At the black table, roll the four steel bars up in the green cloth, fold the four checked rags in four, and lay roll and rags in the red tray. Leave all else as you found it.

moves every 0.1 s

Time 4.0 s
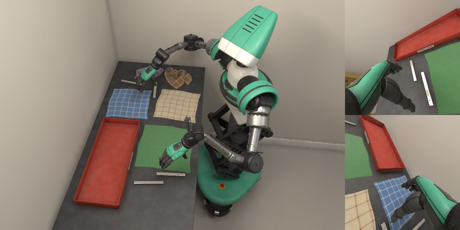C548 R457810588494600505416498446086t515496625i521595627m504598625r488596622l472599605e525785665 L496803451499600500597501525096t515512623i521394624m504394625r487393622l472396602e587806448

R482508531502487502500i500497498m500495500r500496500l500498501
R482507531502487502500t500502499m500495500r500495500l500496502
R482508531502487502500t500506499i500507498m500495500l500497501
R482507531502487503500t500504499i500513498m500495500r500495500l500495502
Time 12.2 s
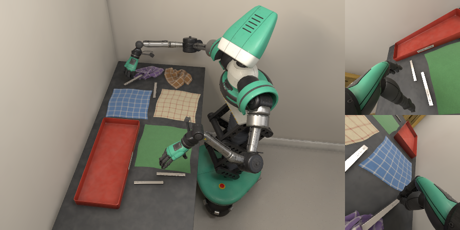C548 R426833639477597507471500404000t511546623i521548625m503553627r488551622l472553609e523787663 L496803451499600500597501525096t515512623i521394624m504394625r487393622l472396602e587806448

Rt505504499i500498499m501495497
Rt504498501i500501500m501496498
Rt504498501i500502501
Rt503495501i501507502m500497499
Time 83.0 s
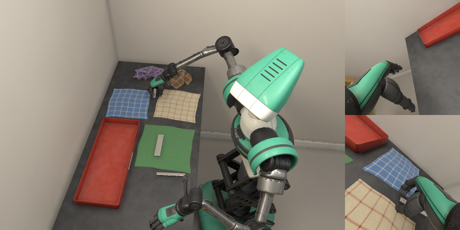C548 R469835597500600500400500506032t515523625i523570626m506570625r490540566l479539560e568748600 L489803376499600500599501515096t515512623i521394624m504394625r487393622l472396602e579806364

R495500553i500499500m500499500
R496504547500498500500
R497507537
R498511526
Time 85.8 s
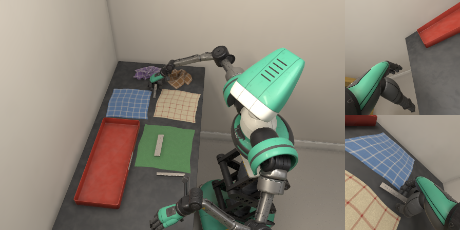C548 R467846621500600500400500504024t515526624i524565626m507565625r490540566l479539560e565765601 L489803376499600500599501515096t515512623i521394624m504394625r487393622l472396602e579806364

Rt500505500i500494500m500501500
Rt500505500i500499500
Rt500505500
Rt500505500
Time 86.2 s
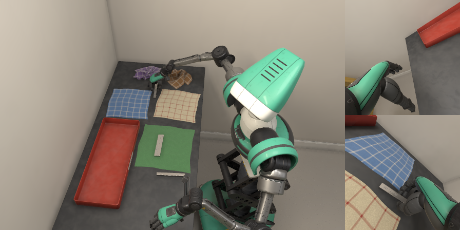C548 R467846621500600500400500504019t515530625i524563626m507566625r490540566l479539560e565765601 L489803376499600500599501515096t515512623i521394624m504394625r487393622l472396602e579806364

Rt500505500
Rt500506500
Rt500507500
Rt500508499
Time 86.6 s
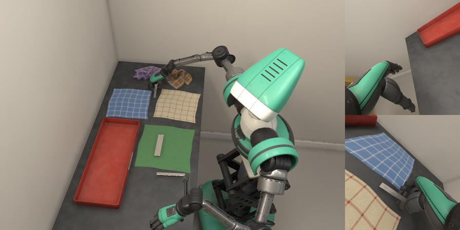C548 R467845621500600500400500504017t515533626i524564626m507566625r490540566l479539560e565765601 L489803376499600500599501515096t515512623i521394624m504394625r487393622l472396602e579806364

Rt500509499
Rt500508497i500496499m500497499
Rt501519493i499491497m499492497r500500498l500500498
Rt503528488i498486495m499488495r500500497
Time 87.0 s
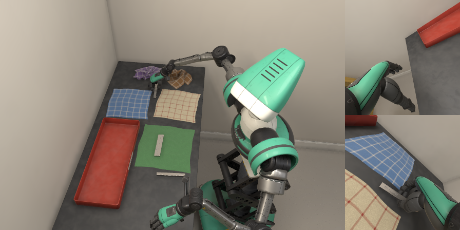C548 R467846621500600500400500504012t515536625i524563626m506564625r490540565l479539559e565765601 L489803376499600500599501515096t515512623i521394624m504394625r487393622l472396602e579806364

Rt503530486i497484494m499488495r500500497l501500497
Rr500500497
Ri498485495r500500497l501501498
Rt504529487r500500497l501500498
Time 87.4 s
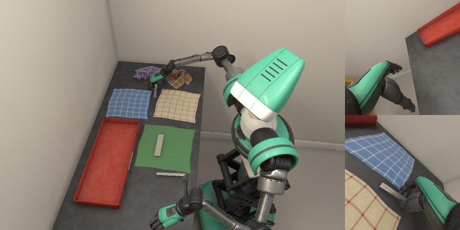C548 R467846621500600500400500504010t515538625i523563625m506563624r490540561l479540556e565765601 L489803376499600500599501515096t515512623i521394624m504394625r487393622l472396602e579806364

Rr500500497l500500498
hold
Rr500501497l500500498
R499502500
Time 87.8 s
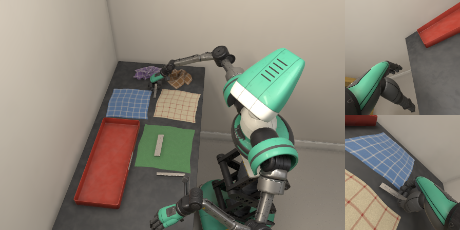C548 R467846621500600500400500504010t515538625i524563625m506563624r490541558l479540553e565765601 L489803376499600500599501515096t515512623i521394624m504394625r487393622l472396602e579806364

R499500500
R499498500r499501499l500501499
R499495500
R500492499
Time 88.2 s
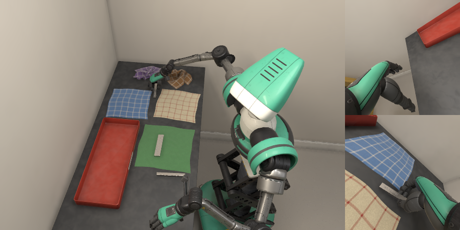C548 R467845621500600500400500504010t515538625i524563625m506563625r490542557l478541552e565764601 L489803376499600500599501515096t515512623i521394624m504394625r487393622l472396602e579806364

R501489499r500501499l500501499
R501490500
R500492500
R500494500
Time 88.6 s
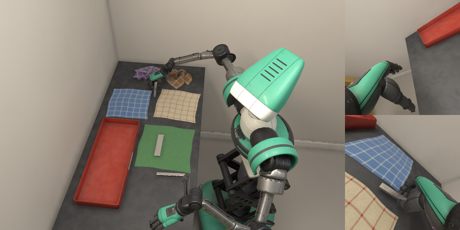C548 R467842621500600500400500504010t515538625i524563625m506563625r490542556l478541551e566762601 L489803376499600500599501515096t515512623i521394624m504394625r487393622l472396602e579806364

hold
hold
hold
R501497498
R501495495500499500500
